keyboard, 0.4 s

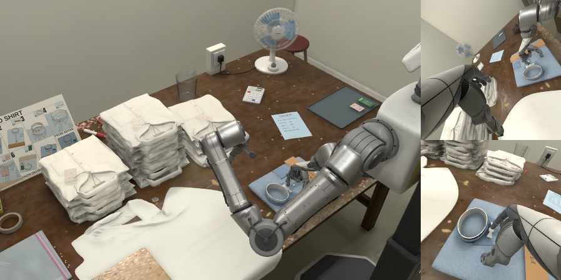R 362 1302 1198, -18 92 -35, -52 21 82, 43, tips 12 10 134, 16 91 135, 7 47 80, -11 44 71. L 96 1031 1108, -19 97 14, -48 3 -88, 104, tips 9 10 133, 25 -112 135, 6 -113 135, -11 -113 131. Base. Camera 1373, 0 65 76, 100 0 0

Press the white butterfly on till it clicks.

R> f17
